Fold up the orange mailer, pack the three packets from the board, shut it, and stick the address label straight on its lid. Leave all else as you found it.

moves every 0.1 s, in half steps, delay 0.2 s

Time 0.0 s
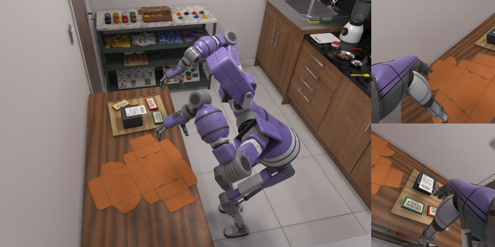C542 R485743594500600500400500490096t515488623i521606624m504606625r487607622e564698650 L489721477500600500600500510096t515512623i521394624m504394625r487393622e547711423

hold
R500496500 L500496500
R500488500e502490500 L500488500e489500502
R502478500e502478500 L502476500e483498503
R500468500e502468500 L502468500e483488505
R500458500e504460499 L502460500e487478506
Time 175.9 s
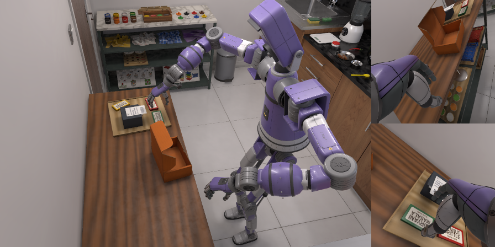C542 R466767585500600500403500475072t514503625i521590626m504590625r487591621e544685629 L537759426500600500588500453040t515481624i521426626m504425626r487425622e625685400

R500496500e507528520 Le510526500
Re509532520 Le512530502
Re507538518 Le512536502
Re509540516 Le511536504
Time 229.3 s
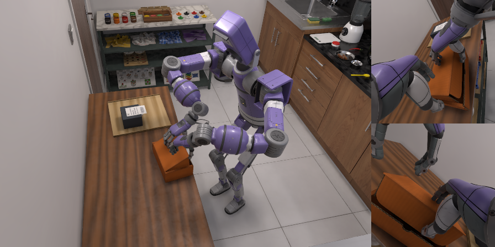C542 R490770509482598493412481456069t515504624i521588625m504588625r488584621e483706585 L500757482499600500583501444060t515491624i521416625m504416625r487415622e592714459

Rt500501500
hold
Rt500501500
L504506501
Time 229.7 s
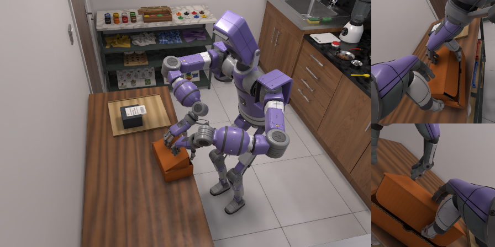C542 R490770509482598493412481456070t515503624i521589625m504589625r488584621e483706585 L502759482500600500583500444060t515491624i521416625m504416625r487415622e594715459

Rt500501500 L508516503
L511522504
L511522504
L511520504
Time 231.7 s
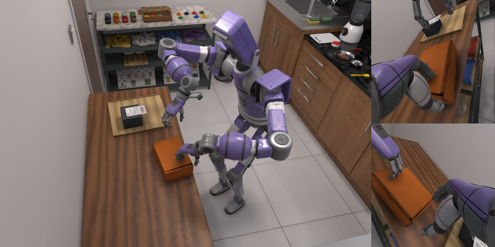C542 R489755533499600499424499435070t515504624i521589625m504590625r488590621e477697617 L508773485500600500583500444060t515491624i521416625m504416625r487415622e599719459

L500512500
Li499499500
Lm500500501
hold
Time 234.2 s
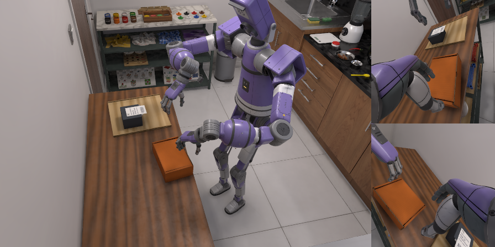C542 R489731533500600500424500435070t515504624i521589625m504590625r488590621e488701621 L508752485500600500582500443060t515491624i521415625m504416626r487415622e599713472

R464538554503520529500t500512500i500488500m500488500r500487500 L598510467500476500500i500505500m500505500r500505500
R466536555505520529500t500511500i500488500m500488500r500488500 L598508467500476500500t500496500i500505500m500506500r500505500
R462540554505520529500t500509500i500495500m500495500r500495500 L598512467500474500500t499496500i500505500m500506500r500505500
R460540554505520529500t500502500i500495500m500496500r500496500 L596512467500474500500i500505500m500506500r500506500
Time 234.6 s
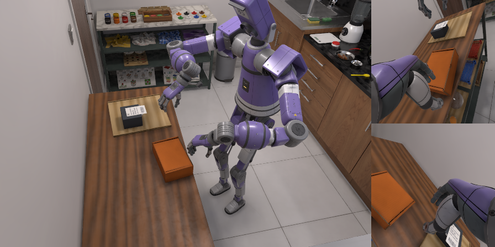C542 R483736540487599502419490442052t515513624i521580625m504580625r488580621e489703626 L521754480500600500588500453051t516486624i521420625m504420626r487420622e614711470

R460540554505520529500t500503500m500497500e507514528 L596512467500476500500t500496500i500505500m500506500r500506500
R462538552505520529500m500499500e508512524 L596510467500476500500i500505500m500506500r500506499
R462540554504520531500t500507499i500495499m500498500e510518522 L596512467500476500500t500496500i500505500m500506500r500506499
R462542552505520529500t500501500i500499500m500500501e511522520 L589510470500478498500t500496500i500506500m500506500r500506500
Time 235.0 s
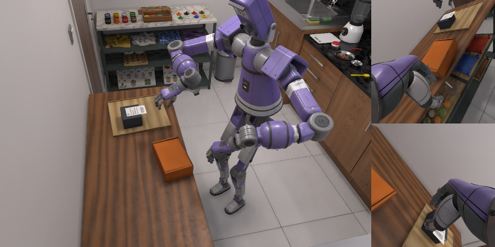C542 R473745553465593509415472455037t515520624i521572625m504573625r488572621e490707633 L544757473499600500596500472038t515481624i521427626m504429626r487427622e637701470

R460544554505520529500i500501500m500499500e511524516 L559508480500486498500t500496500i500506500m500506500
R460540552505520529500e510522514 L520502491500494500500t500496500i500506500m500506500r500505500
R460542552505518529500e510522510 Lt500496500i500506500m500506500r500505500
R460542552504520531500 Lt500496500i500506500m500506500r500505500
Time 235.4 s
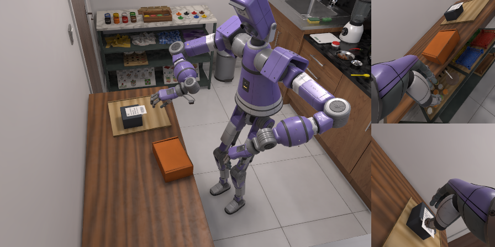C542 R464753565448583518417455466034t515523624i521571625m504572625r488572621e493711637 L559759468500600499599500485026t515477624i521434626m504436626r487434622e650685473

R460538552502520531500 Lt500496500i500506499m500506499r500505500
R462540550503518527500 Lt500496500i500506499m500506499r500505500
R476524530503510517500 Lt500495500i500505500m500506500r500505500
Lt500495500r500505500
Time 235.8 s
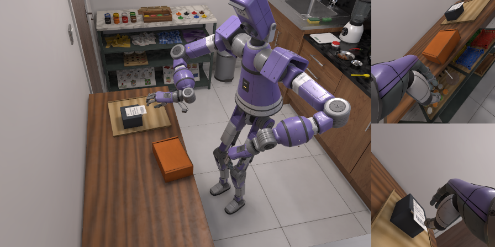C542 R455762576434570529425439476035t515522624i521572625m504572625r488572621e495716639 L558759468500600500599500485014t515472624i521442625m504444625r487440622e650685473

R500500500 Lt500495500i500504500m500503500r500506500
Lt500495500i500505500r500505500
Lt500495500
Lt500495500
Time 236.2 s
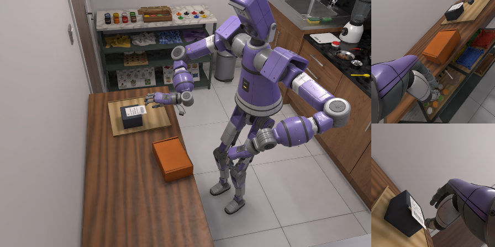C542 R453764579432566531427435478035t515522624i521572625m504572625r488572621e496718639 L558759468500600500599500485004t515466624i521447625m504449625r487447622e650685473

R489508504500502500500 Lt500495500
R474524511 Lt500495500
R462536517 Lt500496499i500502499m500501500
R462538521e501500504 Lt501485494i499509496m500504498
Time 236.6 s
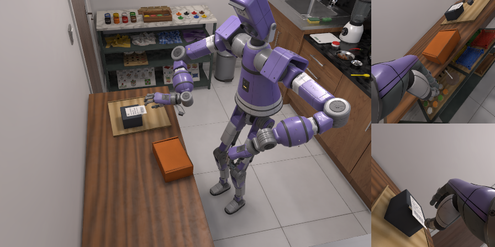C542 R452765579432566532427435478035t515522624i521572625m504572625r488572621e496718639 L558759468500600500599500485000t515461625i521449626m504449625r487449622e650685473

R466532518 Lt502481492i499512495m500505497
R475524512 Lt501490497i499507498m500502499
R484516507 Lt501499500i500503499m500499500
Li500503499
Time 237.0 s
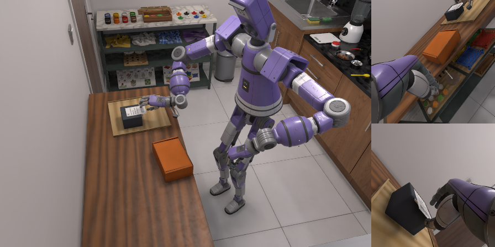C542 R444772583432566532427435479035t515522624i521572625m504572625r488572621e497719639 L558758468500600500599500485000t515457623i521449626m504451624r487449622e650685473

Lt500499499i500502499
hold
Lm500501500
Rt500505500i500495500m500496500r500496500
hold
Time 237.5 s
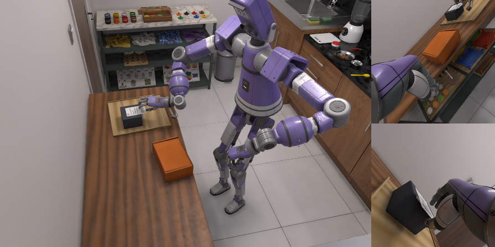C542 R443774584432566532427435478035t515522624i521572625m504572625r488572621e497720639 L558759468500600500599500485000t514461624i521452625m504450624r487449622e650685473

Rt500505500i500495500m500496500r500496500
Rt500505500i500495500m500496500r500496500 Li501499500
Rt500504500i500495500m500496500r500496500
Rt500504500i500495500m500496500r500496500
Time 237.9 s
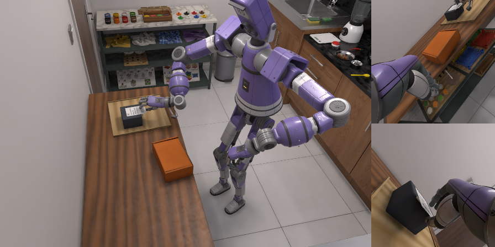C542 R443774584432566532427435478025t515527624i521566625m504567625r488568621e497720639 L558759468500600500599500485000t514461624i521452625m504451625r487449622e650685473

Rt500504500i500495500m500496500r500496500
Rt500504500i500495500m500496500r500496500
Rt500504500i500495500m500496500r500496500
Rt500505500i500495500m500495500r500496500
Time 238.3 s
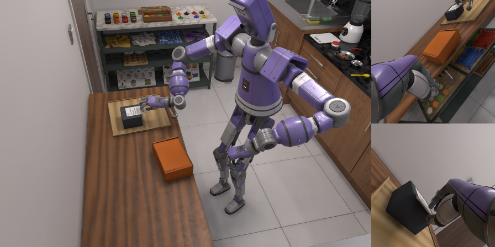C542 R443774584432566532427435478014t515532624i521560625m504562625r488563621e497720639 L558759468500600500599500485000t514461624i522452625m504451625r487449622e650685473

Rt499505500i500495500m500495500r500496500
Rt500505500i500499500m500495500r500496500
Rt500506499m500495500r500496500
Rt500501499m500495500r500496500 L500500500
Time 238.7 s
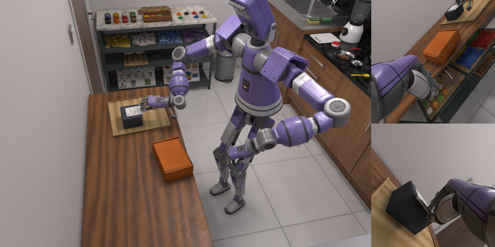C542 R443773584432566532427435478006t515535625i521557626m504557625r488558621e497720639 L558759468500600500599500485000t514461624i522452625m504451625r487449622e650685473

Rt501505498i500494498m500500499r500493500
Rt501513495i499489496m500499498
Rt502521493i499486495m500497498
Rt503521492i499484494m500496498
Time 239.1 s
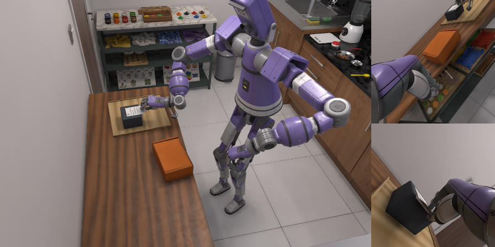C542 R443773584432566532427435479002t515538624i521557626m504553625r488551622e497720639 L558759468500600500599500485000t514461624i522452625m504451625r487449622e650685473

Rt503518493
Rm501494497
Ri499484493
hold
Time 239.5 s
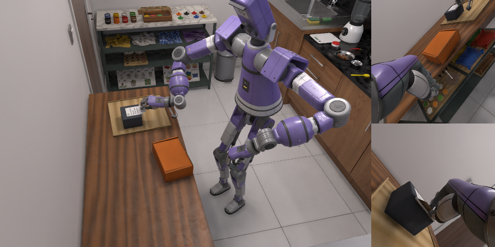C542 R443773584432566532427435479000t515542623i521556626m504553624r488549621e497719639 L559759468500600500599500485000t514461624i522452625m504451625r487449622e650685473

hold
R502488500
R502472500
R502456500
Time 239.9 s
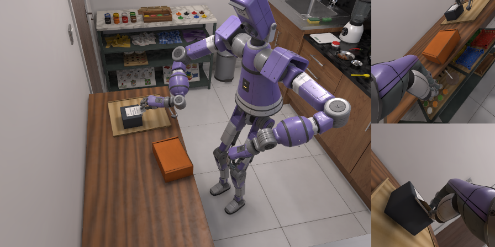C542 R443773584432566532427435479000t515542623i521556626m505553624r488549621e497719639 L559759468500600500599500485000t514461624i522452625m504451625r487449622e650685473

R502448500
R500436500t501508497i500491497m500496498e489468514
R500426500e489462516
R500422500e489464516
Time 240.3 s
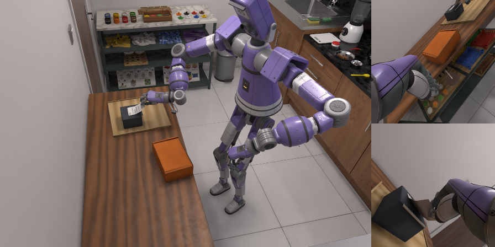C542 R443763584432566532427435478000t515543623i521553625m505553624r488549621e496716642 L559758468500600500599500485000t514461624i522452625m504451625r487449622e650684473

R500424500i499492497e491468517 Li500498500
R500454500e494480509
R500482500
hold
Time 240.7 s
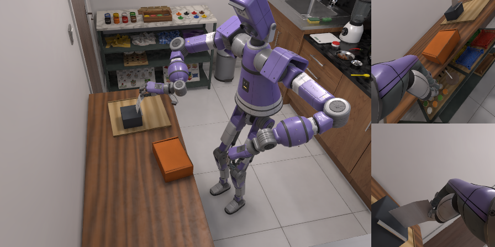C542 R443748584432566532427435478000t516542623i522553625m505553624r488549621e494709646 L558759468500600500599500485000t514461624i521452625m504451625r487449622e650685473

hold
hold
R515502474500484502500m500495497
R529504450502468502500
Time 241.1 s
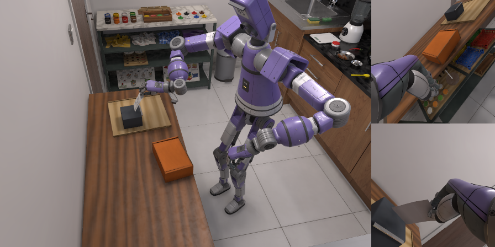C542 R443747584432566532427435478000t516542623i521553625m505553624r488549621e493708646 L558759468500600500599500485000t514461624i521452625m504451625r487449622e650685473

R535506439502462502500 Lt501497498
R536506437502460502500
R536506437500460502500e498496498
R535504439500462502500t501510496e496492497
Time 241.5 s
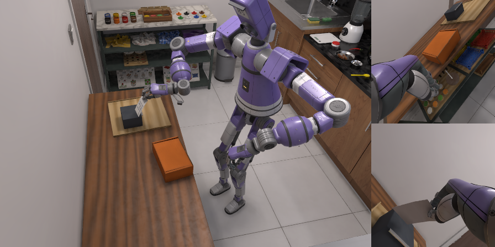C542 R449748573426565517434434463000t516542623i521553625m504552624r488549621e494708646 L558759468500600500599500485000t514461624i521452625m504451625r487449622e650684473

R535504439502462502500t500509497e497494495
R535506439502460502500e498498498
R533504441500462502500e496496497
R534504439500460502500t501511496m500495497
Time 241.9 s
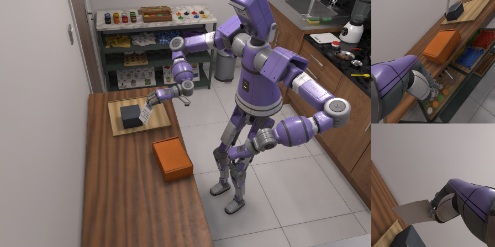C542 R456749560423563497448434446000t515542623i521553625m504552624r488549621e493708645 L558758468500600500599500485000t514461623i521452625m504451625r487449622e650685473

R534504439502460502500t501510496i499493497
R532504439502462502500t501512496i499492497
R532504439500462502500t501514495i499490496m501494497e495494485
R532504439500462502500t501516494i499489495e493492482
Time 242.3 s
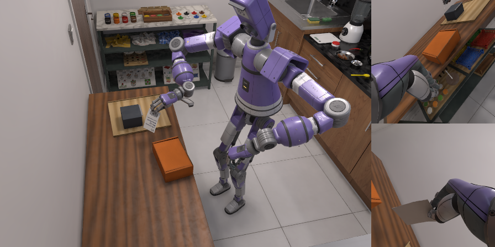C542 R463750546426562475467434433000t515542623i521553625m504552624r488549621e493707644 L558759468500600500599500485000t514461623i521452625m504451625r487449622e650685473

R534504439502460502500e493492482
R534506439502460502500i499488495m500492496e493496480
R532504439500460502500i499489495e494496477
R532506439502460502500t501512495i499490496m500493496
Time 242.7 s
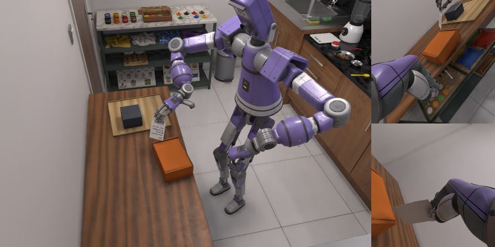C542 R471750533434561456488434426000t515542624i521553625m505553624r488549621e491706640 L558759468500600500599500485000t514461623i521452625m504451625r487449622e650685473

R530504436502460502500t501510496i498492497m500494497
R530502436500462502500t501512495i498491496m500493496
R532502437500462502500t501511496i499492497m500494497e501510464
R532502439500460502500t501510497e503514462 Lt501496499
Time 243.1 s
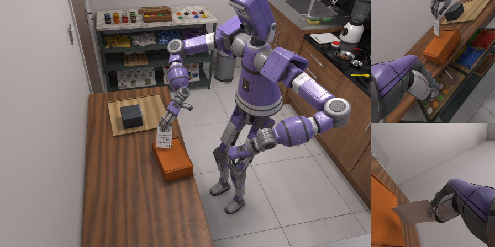C542 R478751519448560440510434425000t515542624i521553625m504552624r488549621e490706634 L558758468500600500599500485000t514461623i521452625m504451625r487449622e650684473

R530504438502462502500t501511496
R527508444502466500500t501512496i499491496e502512454
R519504463502476500500t501514495i499490496e499498463
R509500485t501513495i499491496
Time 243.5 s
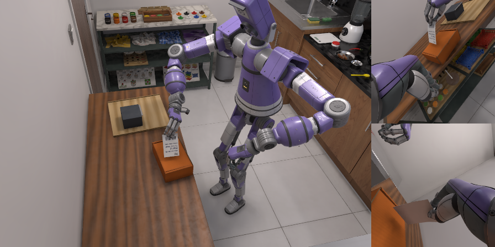C542 R485752505465560428531435431000t515542624i521553625m504552624r488549621e491709626 L558759468500600500599500485000t514461623i521452625m504451625r487449622e650685473

Rt501510497i500492497
hold
hold
hold
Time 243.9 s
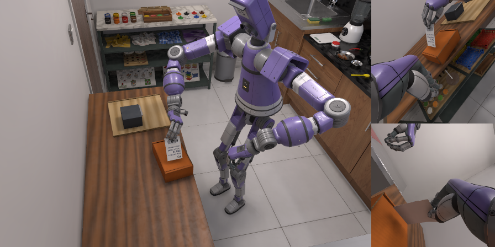C542 R487753502470561426536436433000t515542624i520553625m504552624r488549621e491709622 L558758468500600500599500485000t514461623i521452625m504451625r487449622e650685473

R498514502500496500500 L467506504500496500500
R495528503500490500500 L433512508500490500500
R492534509500490500500 L415514509500488500500
R491530515 L415512507500488500500
